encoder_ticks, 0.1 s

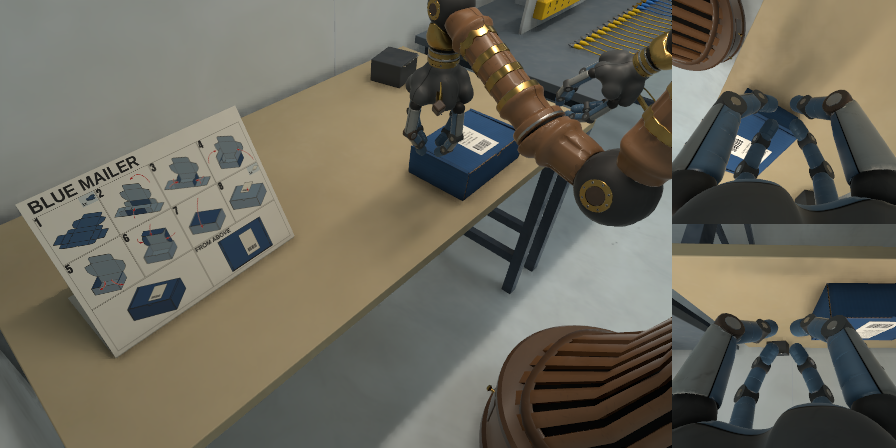R joints -62 -45 25 130 -12 -60 5, 454 -233 141, 64 1 -77, 53 71 45, 31, tips 0 -25 179, 24 0 179, -1 25 179, -25 0 179. L joints 39 10 -52 108 9 -114 -84, 565 183 168, 0 0 -100, 17 99 0, 30, tips 0 25 179, 24 0 179, 0 -25 179, -25 0 179. Torso joints 555. Base. Camera 69 940 748, 53 -51 -68, -70 -72 -1
1347,1538,2337,3530,1911,1365,2107,31,0,-25,179,24,0,179,-1,25,179,-25,0,179,2496,2167,1459,3280,2151,746,1094,30,0,25,179,24,0,179,0,-25,179,-25,0,179,555,0,0,2048

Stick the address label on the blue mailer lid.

done
